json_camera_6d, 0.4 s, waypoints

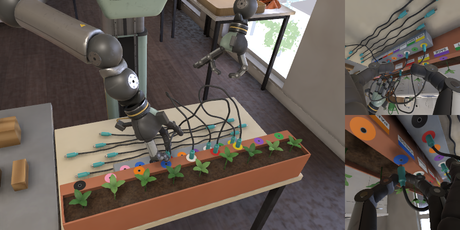R -17 102 739, 42 74 52, 23 -64 73, 7, tips 0 -14 144, 23 78 145, 0 11 146, -23 78 145. L 179 -133 941, -25 94 21, 91 30 -27, 24, tips 0 22 129, 23 -103 129, 0 -20 131, -23 -103 129. Base. Camera 711, 7 -76 -64
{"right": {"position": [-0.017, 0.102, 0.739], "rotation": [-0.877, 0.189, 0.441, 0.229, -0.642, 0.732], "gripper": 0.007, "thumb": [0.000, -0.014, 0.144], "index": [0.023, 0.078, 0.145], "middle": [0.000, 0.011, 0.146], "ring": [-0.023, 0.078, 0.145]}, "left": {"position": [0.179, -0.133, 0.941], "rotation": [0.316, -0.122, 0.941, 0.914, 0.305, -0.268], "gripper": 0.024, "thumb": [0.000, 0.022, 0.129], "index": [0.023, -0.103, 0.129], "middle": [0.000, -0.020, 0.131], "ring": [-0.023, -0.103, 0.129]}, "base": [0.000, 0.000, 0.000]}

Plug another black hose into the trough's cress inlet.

{"right": {"position": [-0.019, 0.111, 0.746], "rotation": [-0.857, 0.206, 0.472, 0.230, -0.667, 0.709], "gripper": 0.000, "thumb": [0.000, 0.014, 0.128], "index": [0.023, 0.078, 0.145], "middle": [0.000, -0.030, 0.118], "ring": [-0.023, 0.077, 0.146]}, "left": {"position": [0.179, -0.133, 0.941], "rotation": [0.316, -0.122, 0.941, 0.914, 0.305, -0.268], "gripper": 0.024, "thumb": [0.000, 0.022, 0.129], "index": [0.023, -0.102, 0.129], "middle": [0.000, -0.020, 0.131], "ring": [-0.023, -0.102, 0.129]}, "base": [0.000, 0.000, 0.000]}
